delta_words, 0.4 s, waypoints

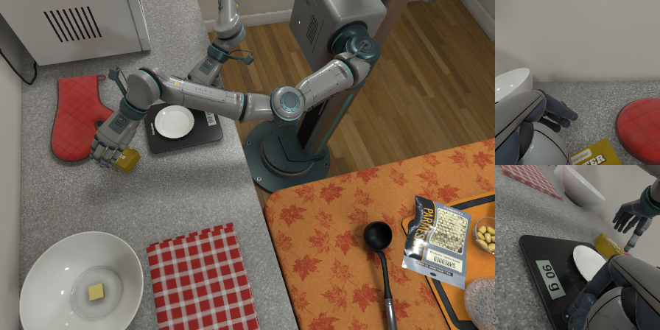R -70 820 604, -8 99 -12, -61 -14 -78, 0, tips 21 45 80, 18 50 119, 6 37 88, -9 31 78, -20 32 71. L -313 769 411, -34 94 6, 48 11 87, 90, tips 15 5 122, 21 -100 120, 4 -101 123, -12 -102 119, -29 -99 100. Camera 849, 7 90 42, 100 -8 0

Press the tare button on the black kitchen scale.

R right 0 tipaway 0t499500500i500500500m500499499r500500501l500501501 L right 0 tipaway 0 open 1t500501499i500499500m500500500r500500500l500499500
